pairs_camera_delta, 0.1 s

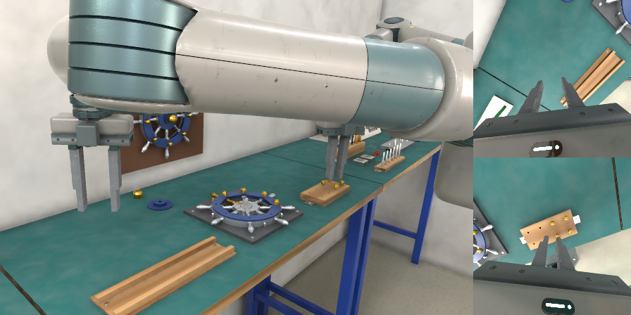R 277 47 1050, -5 96 29, 94 -5 33, 20. L -256 86 689, -5 95 29, 100 2 9, 48. Base. Camera 1186, 4 -96 -29

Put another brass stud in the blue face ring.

R: position x=+13 y=+14 z=+14 rotation rx=+0.2 ry=+0.2 rz=-0.3 | L: position x=+0 y=+0 z=+0 | base forward=+0 left=+0 turn_left=+0.0
